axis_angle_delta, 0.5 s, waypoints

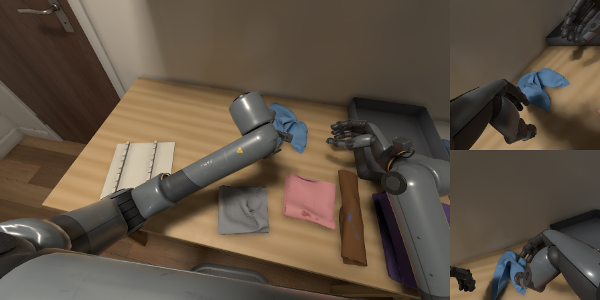R 526 -245 131, 35 78 -53, 92 -40 1, 30, tips 17 23 124, 26 70 125, 6 70 125, -15 70 121. L 532 -47 87, 3 -1 -100, -96 29 -3, 40, tips 17 -19 124, 26 -75 125, 6 -75 125, -15 -75 121. Base. Head 8 55. Camera 121 9 581, 57 8 -82, 14 -99 0

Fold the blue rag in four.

right position: -0.3 0.0 0.6; rotation: 0.91 -0.41 -0.10 16.2; gripper: 3.0; thumb: 0.0 0.0 0.0; index: 0.0 -0.1 0.0; middle: 0.0 0.0 0.0; ring: 0.0 0.0 0.0
left position: 2.1 -4.5 -4.2; rotation: -0.03 0.02 1.00 8.5; gripper: 4.0; thumb: 0.0 0.0 0.0; index: 0.0 0.0 0.0; middle: 0.0 0.0 0.0; ring: 0.0 0.0 0.0
base: 0.0 0.0 0.0
